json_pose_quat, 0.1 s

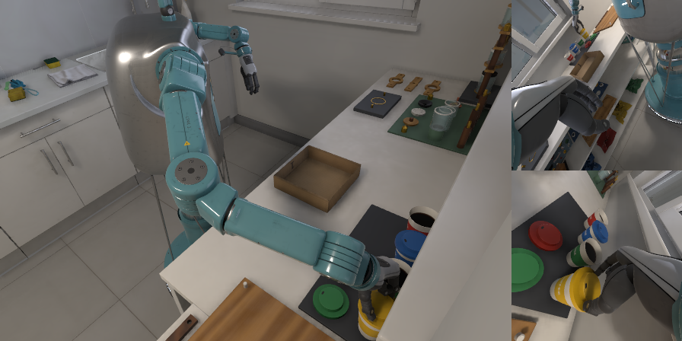R 341 -723 120, 9 -26 -96, 94 34 0, 37, tips 8 8 123, 15 77 125, 6 44 63. L 325 251 163, 0 0 -100, -18 98 0, 29, tips 15 -25 124, 21 -69 125, 4 -69 125. Base. Camera 53 -985 743, 16 76 -63, 96 -26 -7
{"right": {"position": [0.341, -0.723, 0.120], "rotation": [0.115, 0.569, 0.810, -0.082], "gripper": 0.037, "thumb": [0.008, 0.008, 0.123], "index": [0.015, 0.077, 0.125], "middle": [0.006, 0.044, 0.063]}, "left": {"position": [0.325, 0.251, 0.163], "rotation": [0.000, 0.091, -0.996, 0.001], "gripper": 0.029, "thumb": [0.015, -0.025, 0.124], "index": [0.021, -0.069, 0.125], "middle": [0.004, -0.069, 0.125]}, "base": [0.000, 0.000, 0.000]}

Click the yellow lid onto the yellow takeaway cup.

{"right": {"position": [0.337, -0.723, 0.095], "rotation": [0.112, 0.568, 0.812, -0.069], "gripper": 0.023, "thumb": [0.015, 0.025, 0.123], "index": [0.016, 0.070, 0.125], "middle": [0.006, 0.045, 0.062]}, "left": {"position": [0.327, 0.248, 0.164], "rotation": [0.001, 0.091, -0.996, -0.001], "gripper": 0.030}, "base": [0.000, 0.000, 0.001]}
